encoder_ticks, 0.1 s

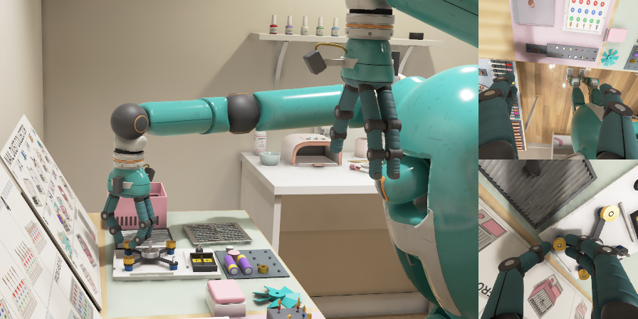R joints 94 44 -60 62 79 -92 -107, 633 -194 46, 1 0 -100, -80 60 -1, 21, tips 0 -20 146, 12 18 147, -12 18 147. L joints 115 94 -56 114 -60 111 -35, 383 302 318, 0 0 -100, 0 -100 0, 126, tips 0 75 145, 12 -74 147, -12 -74 147. Torso joints 419. Base. Camera 746 1070 481, -25 -95 -21, -97 25 4
3115,2554,1366,2756,2942,1002,834,21,0,-20,146,12,18,147,-12,18,147,3356,3112,1411,3344,1362,3309,1650,126,0,75,145,12,-74,147,-12,-74,147,419,0,0,2048

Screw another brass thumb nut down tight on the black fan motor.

3119,2553,1357,2754,2945,1005,523,21,0,-20,146,12,18,147,-12,17,147,3357,3112,1411,3344,1362,3309,1650,126,0,75,145,12,-74,147,-12,-74,147,419,0,0,2048
